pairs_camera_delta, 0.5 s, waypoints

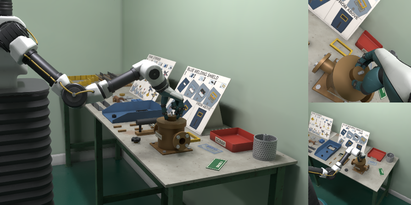R 72 56 1580, -2 97 24, 89 -10 45, 31, tips 15 24 124, 24 70 126, 6 70 126, -9 40 59, -21 39 54. Base. Camera 577, 2 -97 -24

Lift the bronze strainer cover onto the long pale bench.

position x=+0 y=-16 z=-4 rotation rx=+0.0 ry=+0.1 rz=-0.1 grip=-16 thumb thumb_x=+5 thumb_y=+37 thumb_z=-15 index index_x=-2 index_y=-21 index_z=-7 middle middle_x=-1 middle_y=-19 middle_z=-8 ring ring_x=-1 ring_y=+1 ring_z=-3 little little_x=+0 little_y=+2 little_z=-3 | base forward=+0 left=+0 turn_left=+0.0
